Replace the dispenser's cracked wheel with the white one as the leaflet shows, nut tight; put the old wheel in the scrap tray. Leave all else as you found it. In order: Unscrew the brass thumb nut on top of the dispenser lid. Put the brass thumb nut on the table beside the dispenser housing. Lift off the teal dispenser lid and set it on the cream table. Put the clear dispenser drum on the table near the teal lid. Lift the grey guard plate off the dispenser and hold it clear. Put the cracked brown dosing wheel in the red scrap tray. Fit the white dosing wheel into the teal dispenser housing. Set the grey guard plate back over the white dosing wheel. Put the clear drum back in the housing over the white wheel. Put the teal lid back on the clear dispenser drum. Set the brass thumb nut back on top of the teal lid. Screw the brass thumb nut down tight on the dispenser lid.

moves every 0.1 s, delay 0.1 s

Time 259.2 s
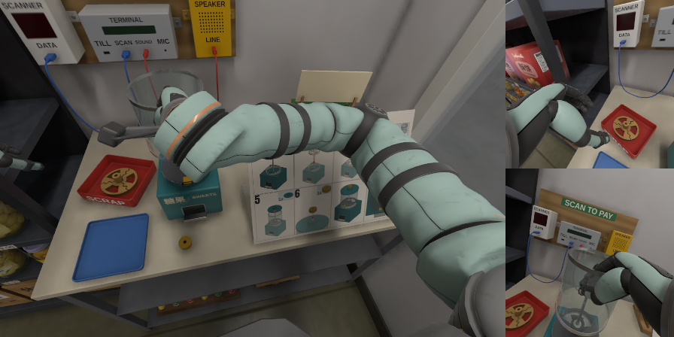C549 R463565330445578531502464593000t513534603i518544605m505543603e550561326 L408572315526582551590499456046t513490605i518432605m503431605e370558229 E481542

R502526499500500500500
R502520499e506509498
R502515499500500499500e504504499
R502507499
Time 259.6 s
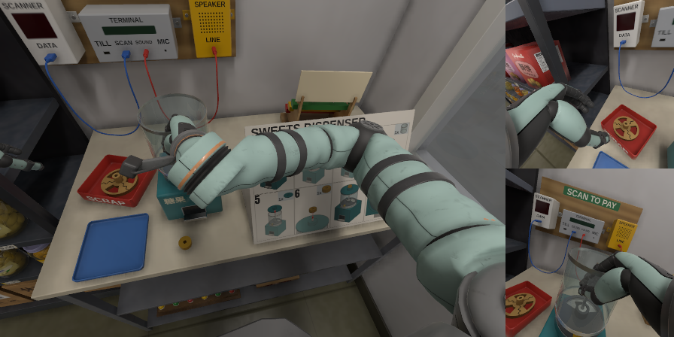C549 R463577330445578531502464593000t513534603i518544605m505543603e552568324 L408572315526582551590499456046t513490605i518432605m503431605e370558230 E481542

R502501499500500500500
hold
Rm500489492
hold
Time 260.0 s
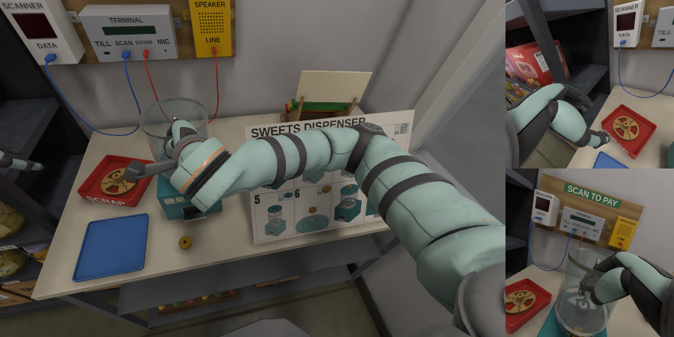C549 R463578330446578530502465594000t513534603i518544605m505543603e553569324 L408572315526582551590499456046t513490605i518432605m503431605e370558230 E481542

R501500499
R501502499m501492495e500509497
R502503500501500499500m502493496e500513496
R502503500e500511496
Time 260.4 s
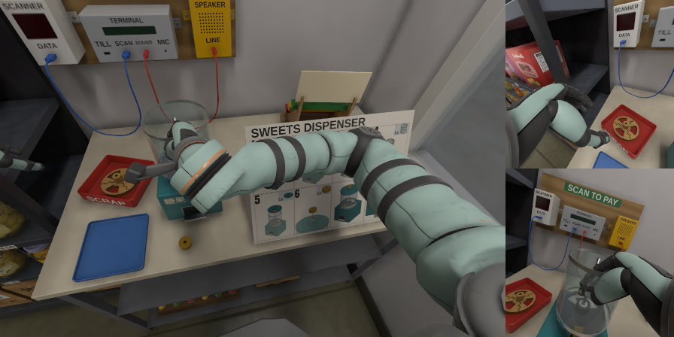C549 R463580331446578530502465594000t513534603i518544605m502542602e553571324 L408572315526582551590499456046t513490605i518432605m503431605e370558230 E481542

R501503499
R501503499t501529484m502491495
R501504499m501490493
R502503499
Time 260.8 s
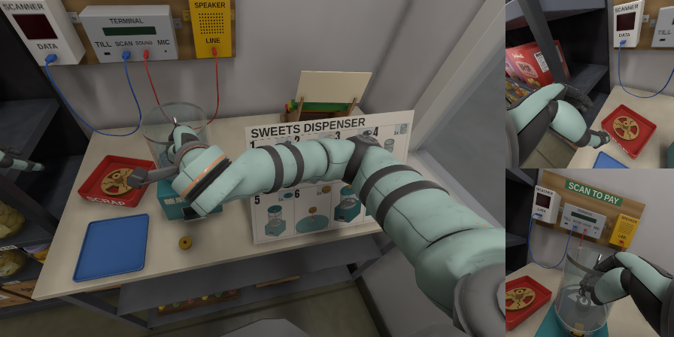C549 R463582331446579531501465593000t513534603i518544605m505543603e553575322 L408572315526582551590499456046t513490605i518432605m503431605e370558230 E481542

R502503499m499487491
R501505499
R501498500
Ri497476486m500489493
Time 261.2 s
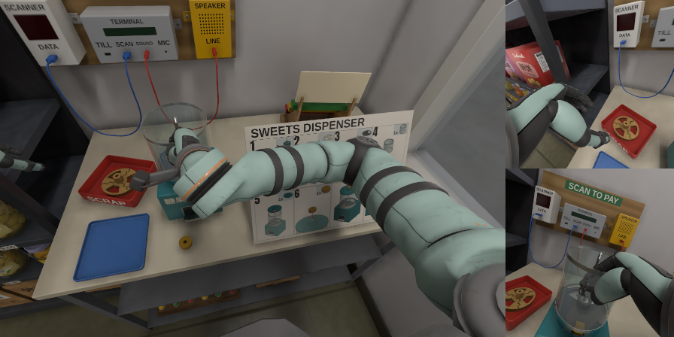C549 R463583331446578531501464593000t513534603i518544605m504543603e553575323 L408572316526582551590499456046t513490605i518432605m503431605e370558230 E481542

hold
hold
R502497497t502529484i497477486m500488492
Rm499487491
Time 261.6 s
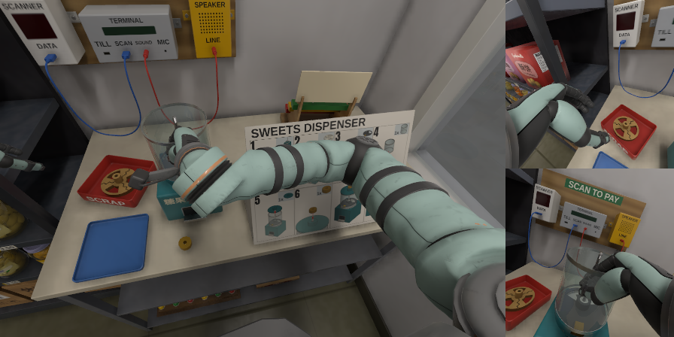C549 R463583331446579531501465594000t512534603i518544605m505543603e553575322 L408572315526582551590499456046t513490605i518432605m503431605e370558229 E481542

R501497498
R502495499499500501500m501489493
R503495499498500501500
R503499498499500501500
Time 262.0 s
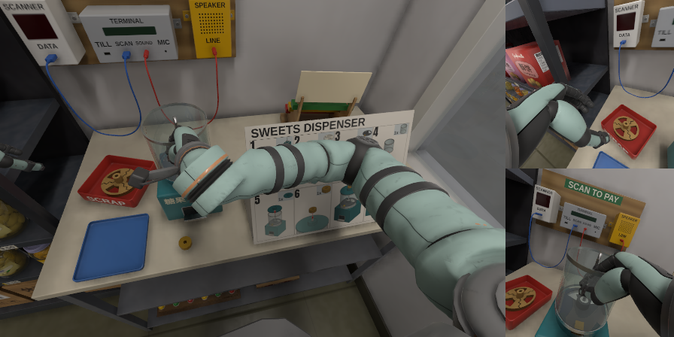C549 R463582331446579529502466594000t512534603i518544605m503543603e553575322 L408572315526582551590499456046t513490605i518432605m503431605e370558230 E481542

R502502498
R501503499m501490494
R501504499
R502504499m501489493
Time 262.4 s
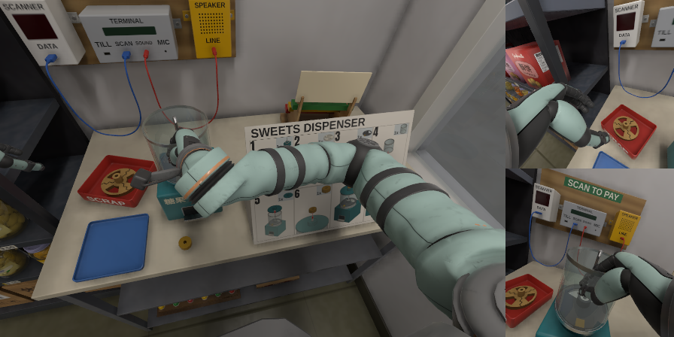C549 R463584330445579529502467594000t513534603i518544605m505543603e554576322 L408572315526582551590499456046t513490605i518432605m503431605e370558230 E481542

R502503499m498485489
R501503499
R501503499m500488492
R501504499
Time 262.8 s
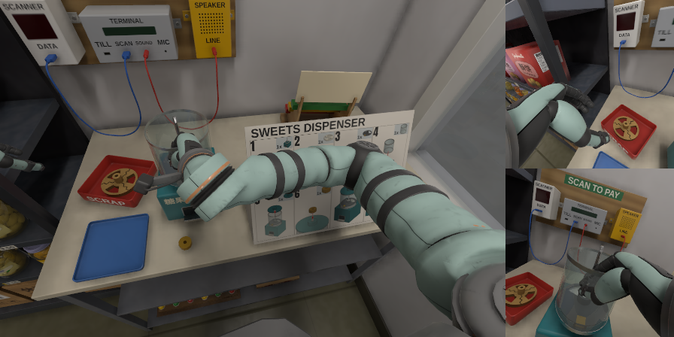C549 R463586330445579529502467594000t513534603i518544605m504543602e555577321 L408572315526582551590499456046t513490605i518432605m503431605e370558230 E481542

R502503499
hold
hold
R501499499t502526486i497479488m500489493
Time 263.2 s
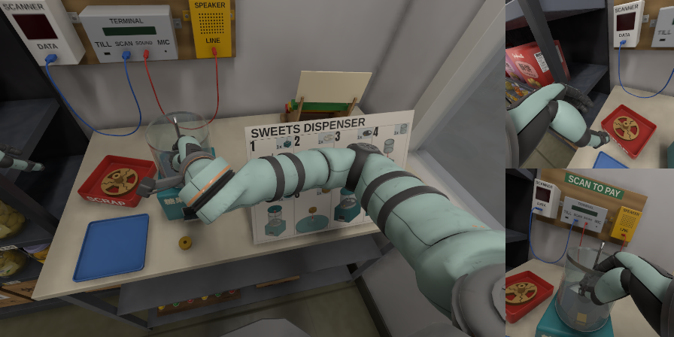C549 R464588330445579529502467594000t513534603i518544605m504543603e555578321 L408572315526582551590499456046t513490605i518432605m503431605e370558230 E481542

Rt500512495i499490495m500495497
Rt500499500i500501500m499500500
Rt500499500m500501500
Rt500498500i499501500m500501500
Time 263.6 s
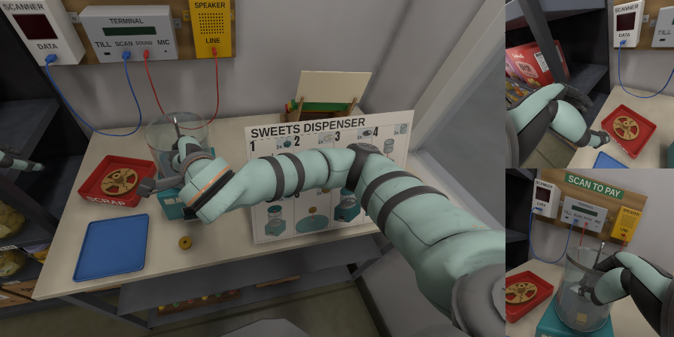C549 R463588331445579529502466594000t513532604i519546605m504544603e555578321 L408572315526582551590499456046t513490605i518432605m503431605e370558230 E481542

Rt500498500i500501500m500502500
Rt500496500i500503500m500503500
Rt500489501i500512500m500512501
Rt500485501i500517500m500517502
Rt500482501i499519500m500521502
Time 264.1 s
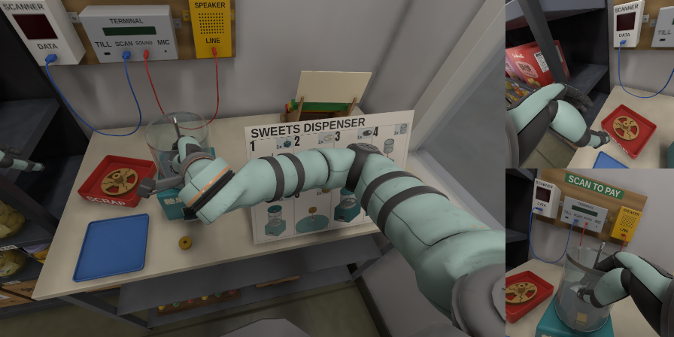C549 R463588330445579529502466594009t513528604i518550605m504549604e555578321 L408572315526582551590499456046t513490605i518432605m503431605e370558230 E481542

Rt500481500i499519500m500520501
Rt500483500i500516500m500517500
Ri500510500m500510500
hold
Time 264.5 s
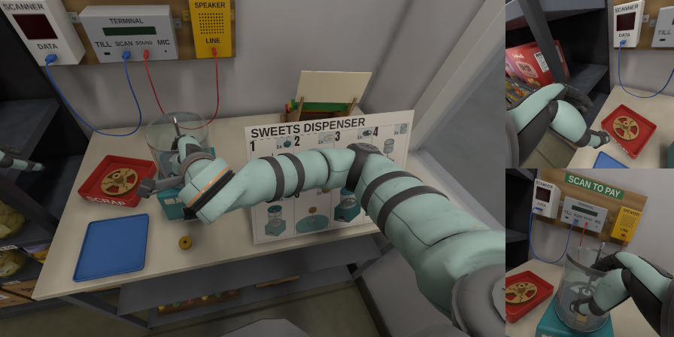C549 R463588330445579529502466594053t513507605i518573606m504573605e555578321 L408572315526582551590499456046t513490605i518432605m503431605e370558230 E481542

hold
R501490499e498493503
R501478499e496488504
R505466500e497485505
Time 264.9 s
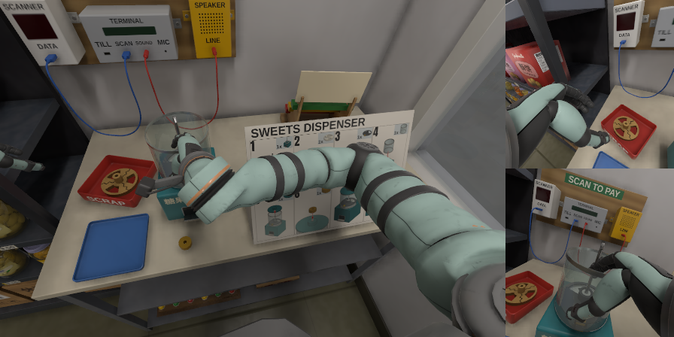C549 R463586330445579529502466594064t513501605i518577606m504577605e555577321 L408572315526582551590499456046t513490605i518432605m503431605e370558230 E481542

R510458501499501500500e499482506
R521457504498502500500e508480507
R532460506498503500500e521479506
R541464508498503500500
